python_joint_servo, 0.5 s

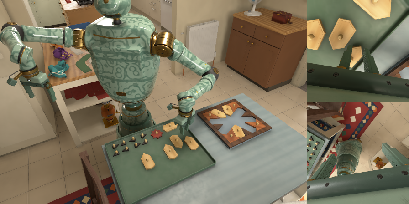R joints 125 51 -111 110 -105 104 -158, 424 -249 1120, 0 0 -100, 0 -100 0, 110. L joints -21 51 11 130 92 -121 128, 253 392 865, -1 1 -100, -89 46 1, 27. Torso joints 356. Base. Camera 998 463 1670, -74 -23 -63, -26 96 -5
right.servo_j([2.184, 0.892, -1.944, 1.920, -1.834, 1.820, -2.756])
right.gripper.move(0.110)
left.servo_j([-0.362, 0.891, 0.188, 2.265, 1.611, -2.118, 2.241])
left.gripper.move(0.027)
torso.move(0.356)
base.move(0.000, 0.000, 0.000)

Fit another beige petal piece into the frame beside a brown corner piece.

right.servo_j([2.180, 0.893, -1.945, 1.921, -1.834, 1.817, -2.755])
left.servo_j([-0.120, 0.856, -0.055, 2.184, 1.572, -2.144, 2.313])
torso.move(0.358)
